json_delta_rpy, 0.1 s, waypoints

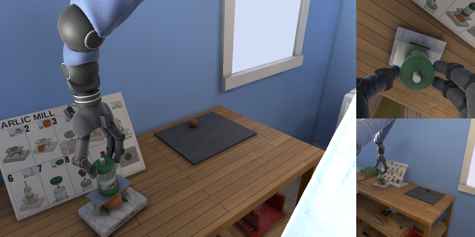R 612 308 182, 0 0 -100, 62 -79 0, 52, tips 0 -36 177, 15 38 178, -15 38 178. Base. Camera 22 327 583, 82 -34 -45, -41 -91 -5

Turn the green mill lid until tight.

{"arm": {"position": {"x": 0.2, "y": 0.2, "z": -0.4}, "rotation": {"roll": 0.0, "pitch": 0.0, "yaw": -3.0}, "grip": 0.24, "thumb": {"thumb_x": 0.0, "thumb_y": 8.0, "thumb_z": -2.0}, "index": {"index_x": 0.0, "index_y": -9.0, "index_z": -1.0}, "middle": {"middle_x": 0.0, "middle_y": -9.0, "middle_z": -1.0}}}
